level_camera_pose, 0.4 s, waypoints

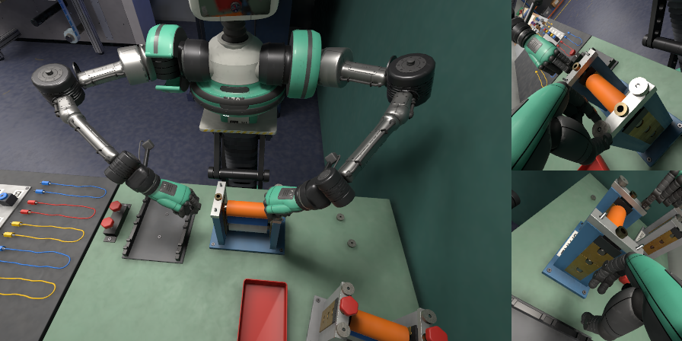R -204 678 399, -1 100 0, 100 1 -8, 34, tips 15 22 124, 24 71 125, 6 71 125, -10 40 66, -21 39 60. L 69 618 351, -1 100 0, 93 1 -38, 8, tips 20 -32 124, 15 -65 125, 7 -45 62, -10 -42 56, -22 -42 51. Base. Camera 849, 1 78 62, 100 -1 0
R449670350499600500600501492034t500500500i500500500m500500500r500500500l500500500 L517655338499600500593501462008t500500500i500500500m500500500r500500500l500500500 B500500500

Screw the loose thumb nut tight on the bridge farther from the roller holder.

R449669350t500499500 L517654338499600500590501457000t494471487i506534484l501501500
